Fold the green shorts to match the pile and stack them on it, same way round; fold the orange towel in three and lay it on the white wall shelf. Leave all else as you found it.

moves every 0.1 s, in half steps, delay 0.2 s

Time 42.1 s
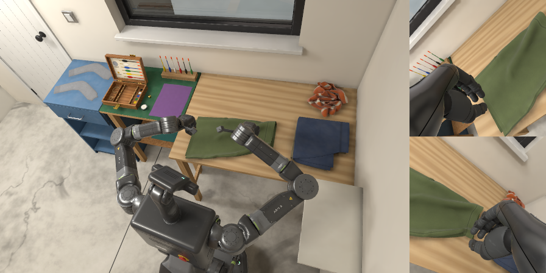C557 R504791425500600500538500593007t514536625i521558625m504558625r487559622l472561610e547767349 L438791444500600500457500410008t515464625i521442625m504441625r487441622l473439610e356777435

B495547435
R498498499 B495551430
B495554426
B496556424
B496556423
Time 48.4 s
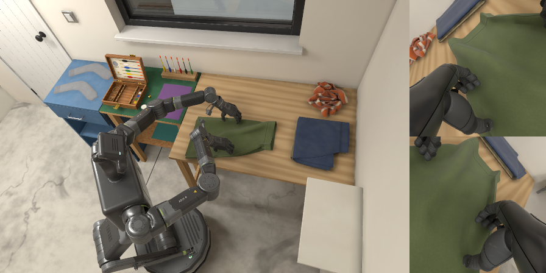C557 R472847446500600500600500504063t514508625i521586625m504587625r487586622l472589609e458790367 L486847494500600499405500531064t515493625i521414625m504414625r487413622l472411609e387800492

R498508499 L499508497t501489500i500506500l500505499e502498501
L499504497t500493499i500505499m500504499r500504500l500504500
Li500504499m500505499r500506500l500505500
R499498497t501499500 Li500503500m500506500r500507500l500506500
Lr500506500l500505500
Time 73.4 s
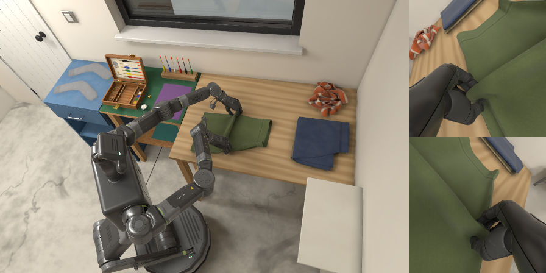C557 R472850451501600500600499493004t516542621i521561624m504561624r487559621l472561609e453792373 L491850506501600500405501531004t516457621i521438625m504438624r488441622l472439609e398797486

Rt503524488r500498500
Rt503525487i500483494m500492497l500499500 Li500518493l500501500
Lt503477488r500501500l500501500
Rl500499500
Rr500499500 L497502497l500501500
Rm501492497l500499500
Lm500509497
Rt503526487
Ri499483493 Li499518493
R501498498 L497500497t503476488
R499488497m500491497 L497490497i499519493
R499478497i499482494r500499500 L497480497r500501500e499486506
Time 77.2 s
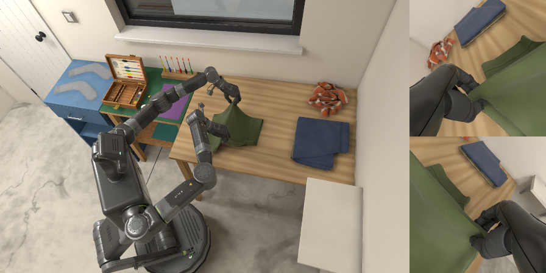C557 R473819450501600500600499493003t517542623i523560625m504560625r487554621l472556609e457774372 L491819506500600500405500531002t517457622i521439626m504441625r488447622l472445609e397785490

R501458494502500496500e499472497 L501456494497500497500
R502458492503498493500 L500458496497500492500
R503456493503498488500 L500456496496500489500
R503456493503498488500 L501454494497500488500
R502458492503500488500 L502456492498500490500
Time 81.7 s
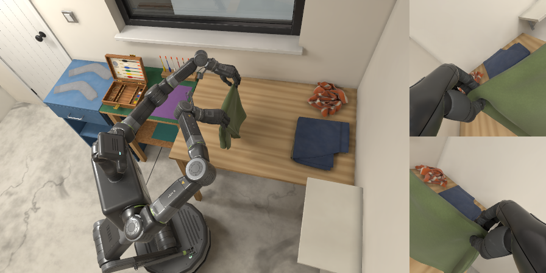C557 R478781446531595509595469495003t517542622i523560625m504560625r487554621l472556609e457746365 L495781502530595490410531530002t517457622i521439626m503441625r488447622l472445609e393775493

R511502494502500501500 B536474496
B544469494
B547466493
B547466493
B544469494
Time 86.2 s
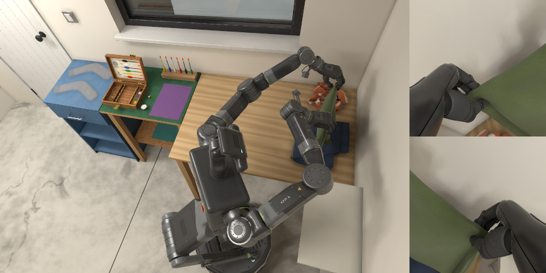C557 R591781427532595506594469484003t517542622i523560625m504560625r487554621l472556609e561746349 L615781481528595487414531540002t517457622i521438626m503441625r488447622l472445609e513775484

hold
hold
hold
hold
hold
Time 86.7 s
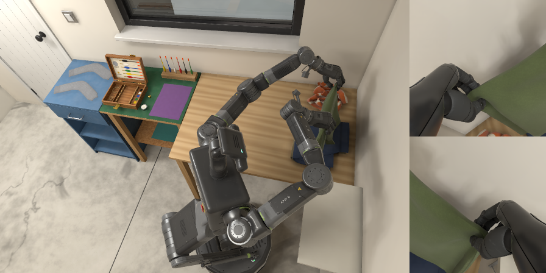C557 R591781427532595506594469484003t517542622i523560625m504560625r487554621l472556609e561746349 L615781481528595487414531540002t517457622i521438626m503441625r488447622l472445609e513775484

hold
hold
hold
hold
hold
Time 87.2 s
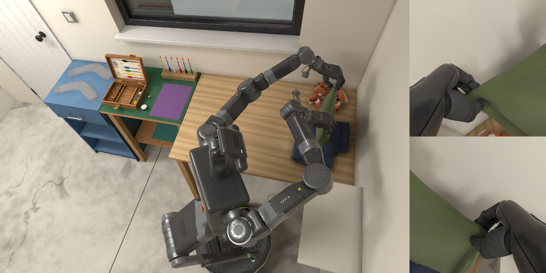C557 R591781427532595506594469484003t517542622i523560625m504560625r487554621l472556609e561746349 L614781481528595487414531540002t517457622i521438626m503441625r488447622l472445609e513775484

hold
hold
hold
hold
hold
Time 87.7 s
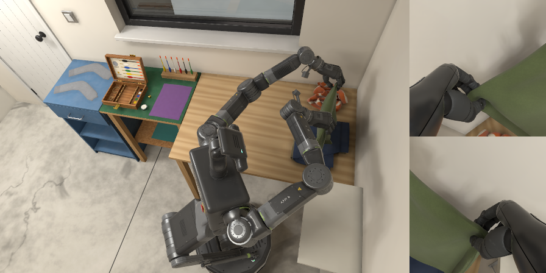C557 R591781427532595506594469484003t517542622i523560625m504560625r487554621l472556609e561746349 L615781481528595487414531540002t517457622i521438626m503441625r488447622l472445609e513775484

hold
hold
hold
hold
hold
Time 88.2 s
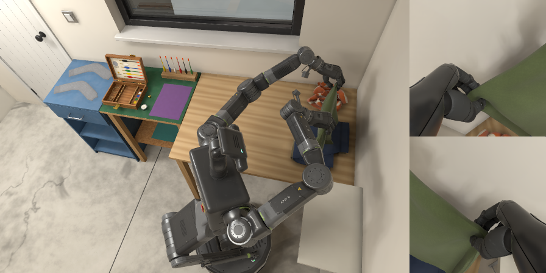C557 R591781427532595506594469484003t517542622i523560625m504560625r487554621l472556609e561746349 L615781481528595487414531540002t517457622i521438626m503441625r488447622l472445609e513775484

hold
hold
hold
hold
hold
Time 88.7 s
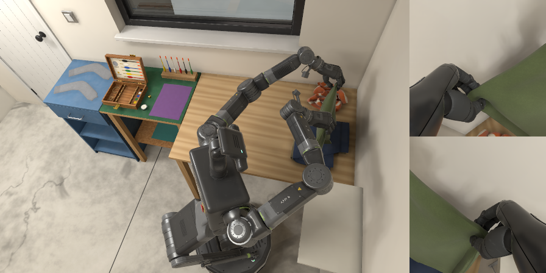C557 R591781427532595506594469484003t517542622i523560625m504560625r487554621l472556609e561746349 L615781481528595487414531540002t517457622i521438626m503441625r488447622l472445609e513775484

hold
hold
R516498490501498498500 L511496490501498498500
R534498483 L526496486499496497500
R547498475499498497500 L536496479499496497500
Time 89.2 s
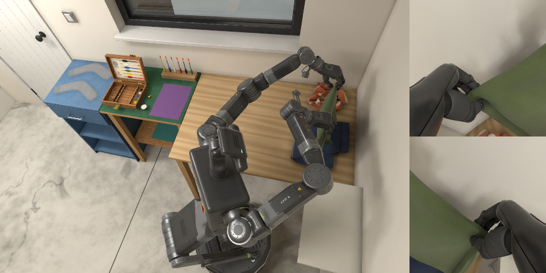C557 R591781427532595506594469484003t517542622i523560625m504560625r487554621l472556609e561746349 L615781481528595487414531540002t517457622i521438626m503441625r488447622l472445609e513775484

R547496475499498497500 L538496480499496497500
R545496479500496496500 L535496481499494497500
R542496480502496496500 L532496484499494497500
R543496478502496496500 L533496482500494496500
R546496477 L534496483
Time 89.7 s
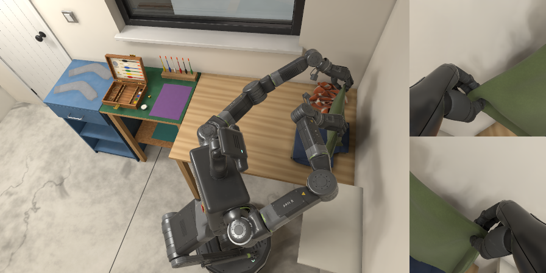C557 R603781422534594506593467487003t517542622i523560625m504560625r487554621l472556609e564748344 L624781477530594487413533536002t517457622i521438626m503441625r488447622l472445609e519773479

R546498477500498496500e506498483 L535496481500496496500
R543498478500496496500e507500481 L533496480499494497500
R543496478 L533498482499494497500
R543496478501496498500 L535496481500494496500
R545496479500496496500 L535496481
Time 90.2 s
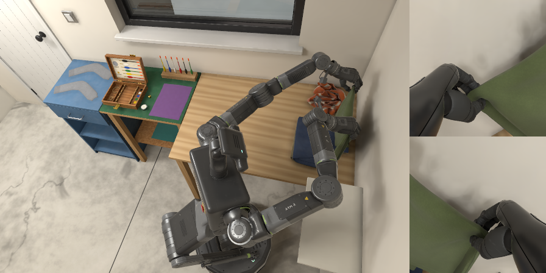C557 R615781418536593507593465489003t517542622i523560625m504560625r487554621l472556609e566748338 L633781473533594488412535532002t517457622i521438626m503441625r488447622l472445609e525770471

R542498480 L531500481499496497500
R525510485500500496500 L517508486500496496500
R508520493500500496500 L503520493500498496500
R496528498501500494500 L493530501498498495500
R496528500501500494500 L493528501498500495500
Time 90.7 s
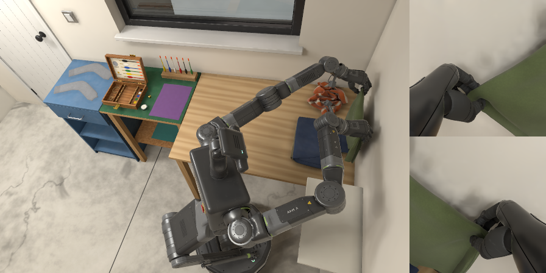C557 R625783413538592507592462491003t517542622i523560625m504560625r487554621l472556609e568751334 L642782470536592488412538529002t517457622i521438626m503441625r488447622l472445609e532763460

R496528498500500496500 L494528499498500495500
R497528497500500496500e502510505 L496526494498500495500
R497530497 L495528496
R496528498 L495530497
R495530497 L492530498
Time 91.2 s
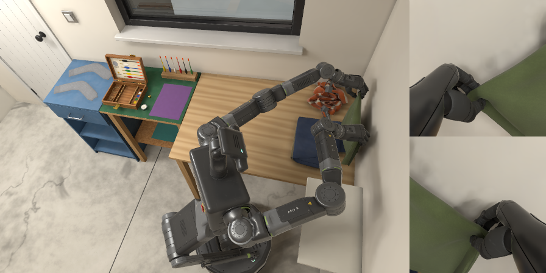C557 R625791414542590507590458491003t517542622i523560625m504560625r487554621l472556609e569755333 L641791470540591487414542528002t517457622i521438626m503441625r488447622l472445609e529774466

R495530497 L493530497
R495530497 L495528497
R496526498 L495526496
R497516497 L495516496
hold
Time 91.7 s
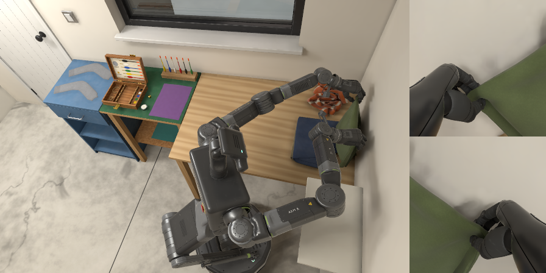C557 R624799414543590507590458491003t517542622i523560625m504560625r487554621l472556609e570759334 L641799471540591487414542528002t517457622i521438626m503441625r488447622l472445609e527780468

L496496498
hold
hold
hold
hold
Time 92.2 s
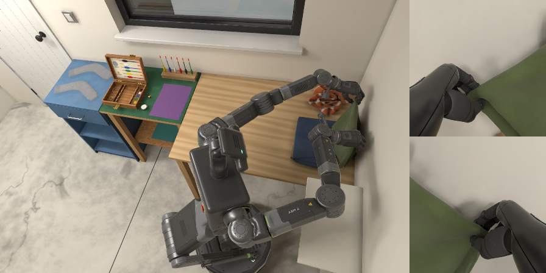C557 R624801414543590507590458491003t517542622i523560625m504560625r487554621l472556609e570760334 L640800471540591487414542528002t517457622i521438626m503441625r488447622l472445609e527782469

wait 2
R488504501 L487504499
R479514503 L477514503
R472520507 L471520506e472524531
R472518507e498504510 L471516506
R472518505 L472516505
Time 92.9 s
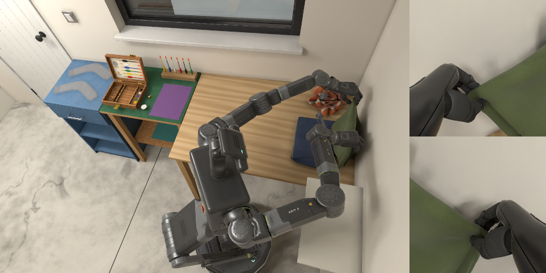C557 R622803415543590507590458491003t517542622i523560625m504560625r487554621l472556609e570761334 L638803471540591487414542528002t517457622i521438626m503441625r488447622l472445609e525784471

R472516503 L472516503
R470522504 L470522504
R468526507 L466524506
R465528508 L465528508
R464528507 L465526508
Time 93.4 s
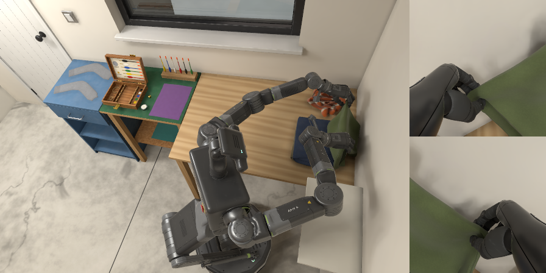C557 R615808417543590507590458491003t517542622i523560625m504560625r487554621l472556609e570763336 L631808473540591487414542528002t517457622i521438626m503441625r488447622l472445609e517790478

R464528507 L465526508
R465528508 L464526507
R468524507e495510520 L466524506
R469524506 L468522507
R469522506 L471522506
